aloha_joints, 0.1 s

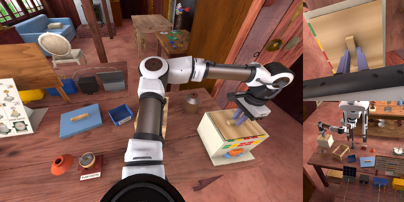R joints 7 107 87 101 -107 -90 -17, 494 -431 176, 0 0 -100, 100 -2 0, 16. Torso joints 665. Base. Camera 251 -14 599, 70 -12 -70, -17 -99 0
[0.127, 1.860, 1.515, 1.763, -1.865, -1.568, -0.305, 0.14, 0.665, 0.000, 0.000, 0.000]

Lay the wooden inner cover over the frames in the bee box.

[0.126, 1.855, 1.543, 1.774, -1.855, -1.539, -0.308, 0.09, 0.665, 0.000, 0.000, 0.000]
